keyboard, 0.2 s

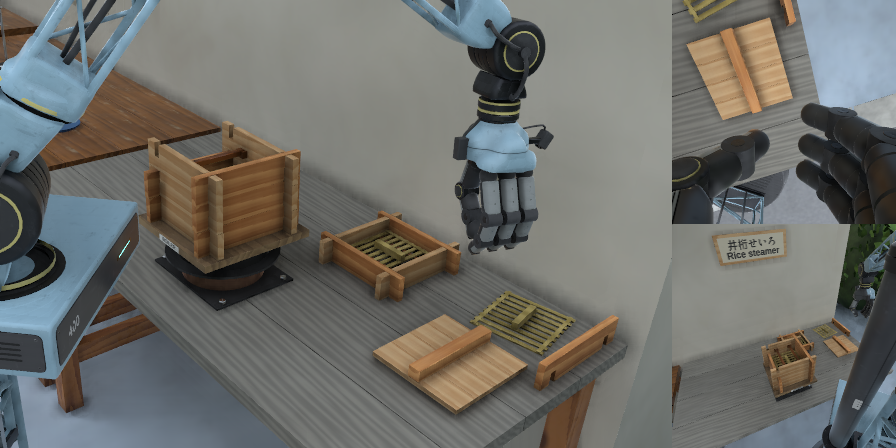R 260 535 1026, 3 99 -10, 38 -10 -92, 26, tips 0 -26 176, 30 24 178, 0 24 178, -30 24 178. Base. Camera 847, 3 46 89, 100 -6 0

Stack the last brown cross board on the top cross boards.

> d43 f35 w18 q3 x1
